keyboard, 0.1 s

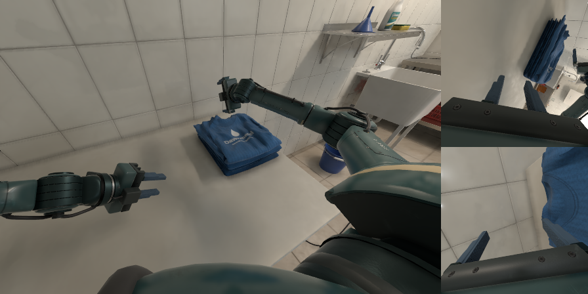R 10 282 683, -33 44 83, 21 90 -39, 110. L -184 382 284, 52 64 57, 43 -77 47, 41. Base. Head -28 40. Camera 1296, 0 64 77, 100 0 0

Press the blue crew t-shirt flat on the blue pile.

R> a12 f1 s2
